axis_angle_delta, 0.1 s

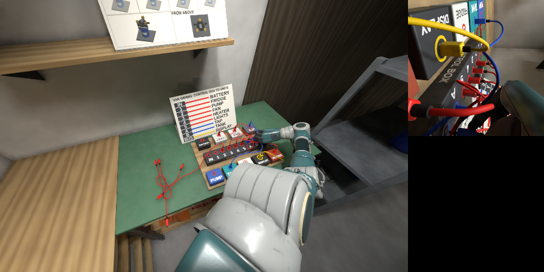R 158 -674 901, 71 -29 -64, 44 89 9, 2, tips 13 34 125, 16 55 126, 7 46 62, -10 43 56, -22 42 50. Base. Head -54 49. Camera 95 -69 1521, 39 -52 -76, -80 -59 0

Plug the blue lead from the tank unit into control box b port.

position: 0.0 -0.2 -0.2; rotation: 0.99 -0.16 0.00 2.2; gripper: 0.0; thumb: 0.4 1.6 -0.5; index: 0.3 -1.7 -0.7; middle: 0.0 0.0 0.0; ring: 0.0 0.0 0.0; little: 0.1 0.0 0.0
base: 0.0 0.0 0.0
